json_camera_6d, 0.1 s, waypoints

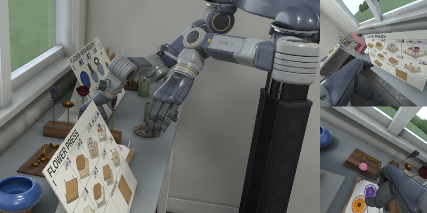R -219 83 1414, 5 98 20, -95 -1 30, 39, tips 15 10 125, 15 84 126, 6 43 74, -10 40 66, -22 39 59. L 6 46 1147, -10 92 37, 58 -25 77, 96, tips 15 12 123, 21 -106 124, 4 -106 125, -13 -107 122, -28 -104 102. Base. Camera 730, 9 -93 -37
{"right": {"position": [-0.219, 0.083, 1.414], "rotation": [-0.298, 0.211, -0.931, -0.953, -0.011, 0.303], "gripper": 0.039, "thumb": [0.015, 0.010, 0.125], "index": [0.015, 0.084, 0.126], "middle": [0.006, 0.043, 0.074], "ring": [-0.010, 0.040, 0.066], "little": [-0.022, 0.039, 0.059]}, "left": {"position": [0.006, 0.046, 1.147], "rotation": [-0.806, -0.297, 0.513, 0.584, -0.249, 0.773], "gripper": 0.096, "thumb": [0.015, 0.012, 0.123], "index": [0.021, -0.106, 0.124], "middle": [0.004, -0.106, 0.125], "ring": [-0.013, -0.107, 0.122], "little": [-0.028, -0.104, 0.102]}, "base": [0.000, 0.000, 0.000]}

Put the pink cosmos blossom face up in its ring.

{"right": {"position": [-0.267, 0.077, 1.409], "rotation": [-0.346, 0.179, -0.921, -0.937, -0.013, 0.349], "gripper": 0.039, "thumb": [0.015, 0.010, 0.125], "index": [0.015, 0.084, 0.126], "middle": [0.006, 0.043, 0.073], "ring": [-0.010, 0.040, 0.065], "little": [-0.021, 0.039, 0.059]}, "left": {"position": [0.007, 0.045, 1.147], "rotation": [-0.806, -0.297, 0.513, 0.584, -0.249, 0.773], "gripper": 0.096, "thumb": [0.015, 0.012, 0.123], "index": [0.021, -0.106, 0.124], "middle": [0.004, -0.106, 0.125], "ring": [-0.013, -0.107, 0.122], "little": [-0.028, -0.104, 0.102]}, "base": [0.000, 0.000, 0.000]}
